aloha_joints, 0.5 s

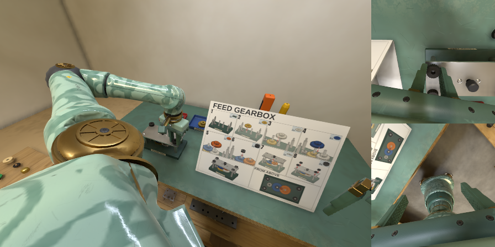R joints 123 18 -96 107 -101 103 -126, 411 -26 249, 0 0 -100, 0 -100 0, 110. L joints 81 108 -86 132 112 -91 79, 284 458 99, 0 0 -100, -46 89 0, 25. Torso joints 277. Base. Head 62 39. Camera 132 77 523, 37 69 -63, 88 -47 0
[1.422, 1.887, -1.498, 2.307, 1.950, -1.586, 1.386, 0.23, 2.148, 0.319, -1.681, 1.863, -1.756, 1.790, -2.193, 1.00, 0.277, 0.000, 0.000, 0.000, 1.082, 0.677]

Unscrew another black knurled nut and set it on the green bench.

[1.339, 1.892, -1.425, 2.309, 1.954, -1.559, 2.554, 0.00, 2.146, 0.319, -1.682, 1.864, -1.757, 1.788, -2.192, 1.00, 0.278, 0.000, 0.000, 0.000, 1.081, 0.677]
